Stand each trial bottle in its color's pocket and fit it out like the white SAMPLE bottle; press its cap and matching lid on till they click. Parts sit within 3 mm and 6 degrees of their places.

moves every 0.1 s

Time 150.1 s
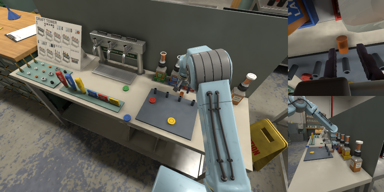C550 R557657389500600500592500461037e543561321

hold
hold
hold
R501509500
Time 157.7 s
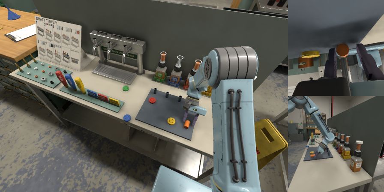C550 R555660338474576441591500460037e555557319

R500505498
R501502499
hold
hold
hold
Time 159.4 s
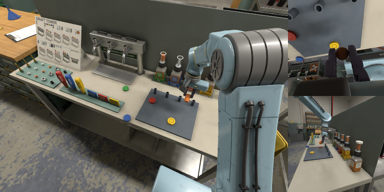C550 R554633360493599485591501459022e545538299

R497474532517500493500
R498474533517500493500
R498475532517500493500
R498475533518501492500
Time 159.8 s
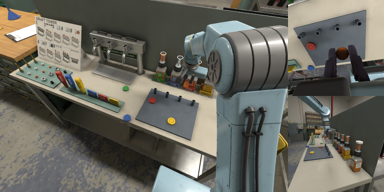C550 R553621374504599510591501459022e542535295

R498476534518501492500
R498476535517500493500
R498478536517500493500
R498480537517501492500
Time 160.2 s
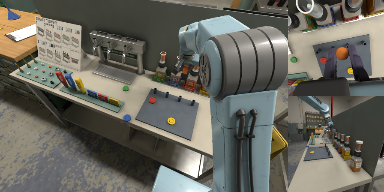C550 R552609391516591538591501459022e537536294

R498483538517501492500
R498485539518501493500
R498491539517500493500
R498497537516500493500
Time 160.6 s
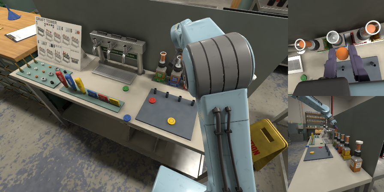C550 R551603408526576559591502458022e531541299

R500504530514501494500
R500507521511501495500
R500506511
hold
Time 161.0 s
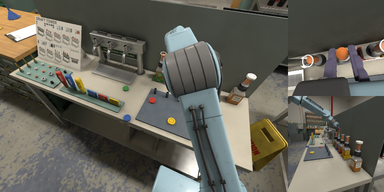C550 R551605417531565570591502458022e524547304

hold
hold
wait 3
R501501500
hold
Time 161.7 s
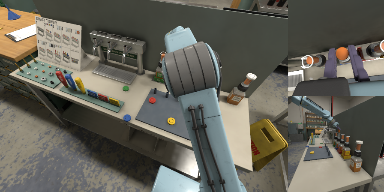C550 R551605418531564570591502458022e524548304

hold
hold
R499502500
R499506500
R500512500
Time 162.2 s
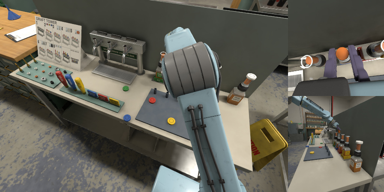C550 R551606418531564570591502458022e524548304

R500515500
R500514501
R499511501
R500506501
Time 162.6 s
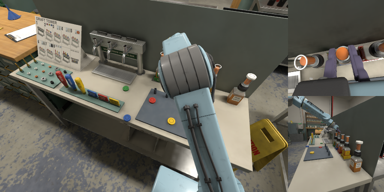C550 R551612418531565570591502458022e523550306

hold
hold
R500500500
R500500500500500500508
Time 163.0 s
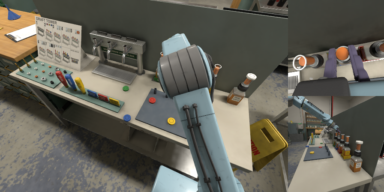C550 R551612418531564570591502458023e523550306

hold
hold
hold
R499500499
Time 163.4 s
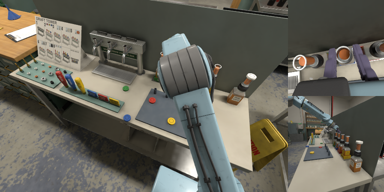C550 R551612418531564570591502458030e523550306

R497497497
R495493494
R494490489
R492490485500500500508
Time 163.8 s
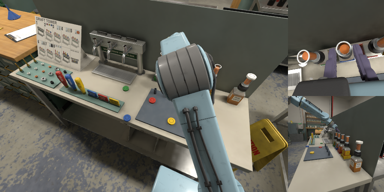C550 R549609414531564570591502458030e521548303

R485498480496501502500
R478510474491502504514
R473522472488503505500
R470530471488503505510
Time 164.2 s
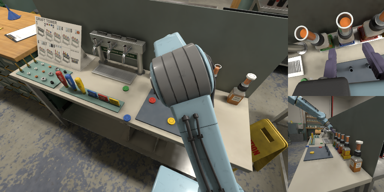C550 R539615403529575560589502455049e518545298

R469536472487503506500
R469537473486504507500
R471537475487504507500
R470539475487503507500
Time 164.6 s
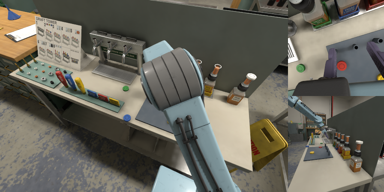C550 R526631392524587543586501450055e514547297

R472539475487503507500
R473539476487503507500
R473540478488503507500
R476539481489503507500
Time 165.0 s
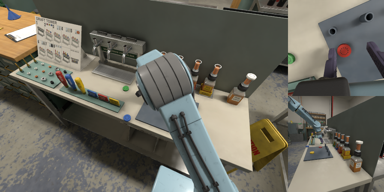C550 R514648382516595525584500445055e511552301

R482532485490503506500
R489525490493502504500
R495514495496501502500
hold
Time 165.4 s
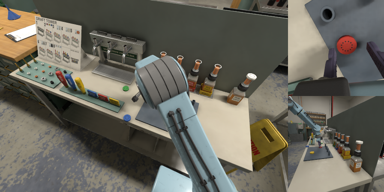C550 R510657378512598516582500443055e511556305

hold
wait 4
R499499501
hold
R500500500
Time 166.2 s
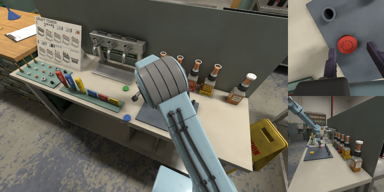C550 R509656378512598516582500443055e511556305

hold
hold
R501506501
R502512502
R502513502
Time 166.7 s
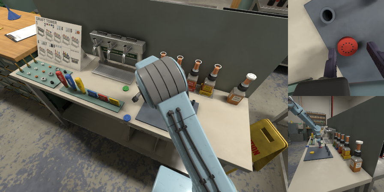C550 R510659379512598516582500443055e511558306

R502510501500500500469
R502506500
R502502499
hold
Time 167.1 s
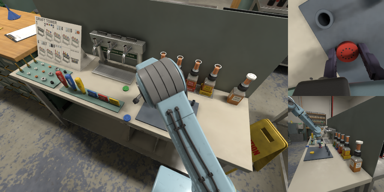C550 R511662379512598516582500443039e511559308

hold
hold
hold
hold
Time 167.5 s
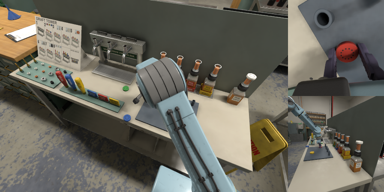C550 R511662379512598516582500443039e511559308

R500492500
R501483500
R506473502
R512467506e509486492
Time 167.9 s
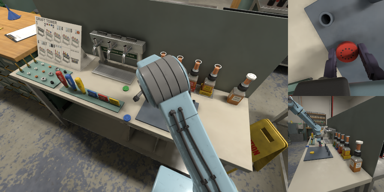C550 R512655379512598516582500443039e512555305

R521462511
R527462514500499500500
R532463516
R534464516
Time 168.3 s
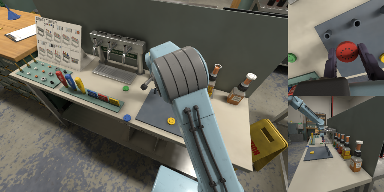C550 R523639384511598516583500444039e520549304

R535466517
R537467518500499500500
R537468519
R538469519
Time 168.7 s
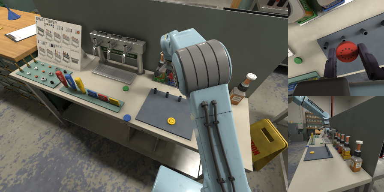C550 R539624392511598516583500445039e531547306

R539471519
R540473519500499501500
R541474520
R542477521
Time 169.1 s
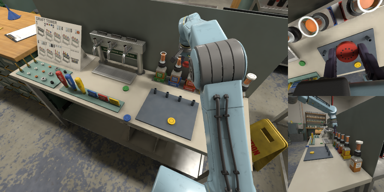C550 R556612400510598516584500445039e541549312

R540484520
R537491519501499500500
R526501513
R514509507
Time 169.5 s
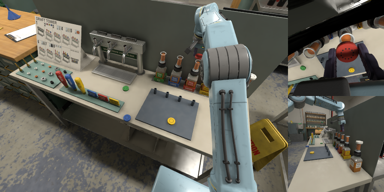C550 R571607408510598517584501446039e551556318

R504510503
R502506501
R501503500
hold
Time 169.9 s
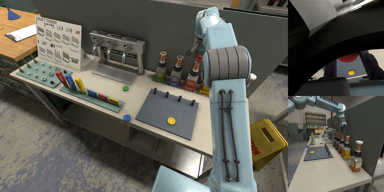C550 R573610408510598517584501446039e552557319

hold
R500505500
R500510500
R500509500
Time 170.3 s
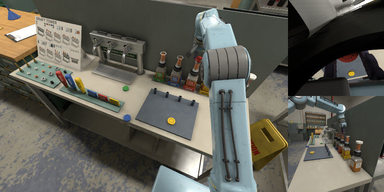C550 R573613409510598517584501446039e552557320

R500505500
R500504500
R500505500
hold
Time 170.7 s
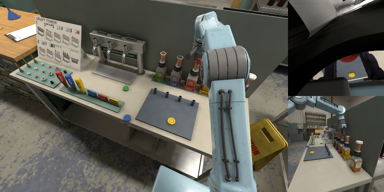C550 R573615408510598517584501446039e551557320

R500501500
hold
hold
R500503500
R500506500
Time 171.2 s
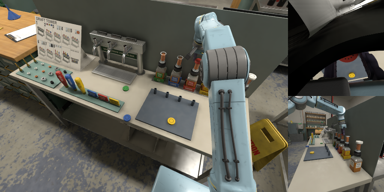C550 R573615409510598517584501446039e551558320

R500508500
R500511500
R500512501
R500511501
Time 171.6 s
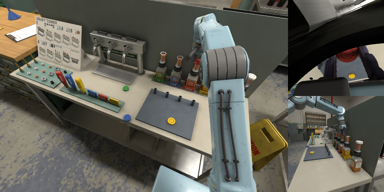C550 R573616409511598518584501446039e551558320

hold
hold
R500506501
R500502501499500501510
R501501500499500500508
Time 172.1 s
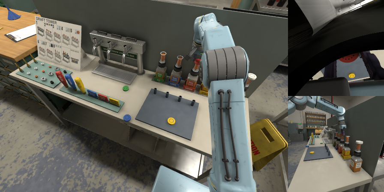C550 R573616409510598517584500446045e551558320

R501500500500500500500
hold
R499498500
R498492500
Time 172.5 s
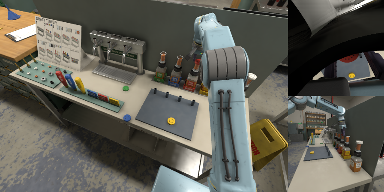C550 R573615408510598517584500446047e551558320

R496487497500500500508
R490490486500501500500
R484497474499502501500
R479506465499502501500
